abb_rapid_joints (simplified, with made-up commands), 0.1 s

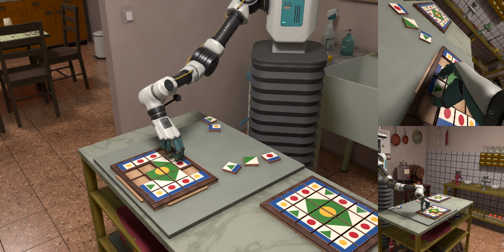R joints 36 28 53 56 -76 -67, 543 -403 50, 0 0 -100, 68 73 0, 60, tips 15 9 125, 24 84 126, 6 85 125, -10 40 62, -21 39 56. Torso joints 441. Base. Camera 1690 -73 751, -87 -20 -45, -21 98 -3
MoveAbsJ [36.3,28.4,52.9,56.2,-76.5,-67.3], v10, fine, tool0;
g_MoveTo 60.5;
Set_thumb [15.1,9.0,124.8];
Set_index [23.9,84.3,125.5];
Set_middle [6.1,84.6,125.3];
Set_ring [-9.9,40.5,61.8];
Set_little [-21.4,39.3,55.8];
Set_torso [440.9];
Set_base [0.0,0.0,0.0];

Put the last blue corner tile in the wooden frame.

MoveAbsJ [35.3,29.2,57.1,56.7,-78.6,-65.1], v200, fine, tool0;
g_MoveTo 61.3;
Set_thumb [15.1,9.2,124.8];
Set_index [23.9,84.5,125.5];
Set_middle [6.1,85.0,125.3];
Set_ring [-9.9,40.1,63.2];
Set_little [-21.4,39.2,57.5];
Set_base [0.0,-0.1,0.0];
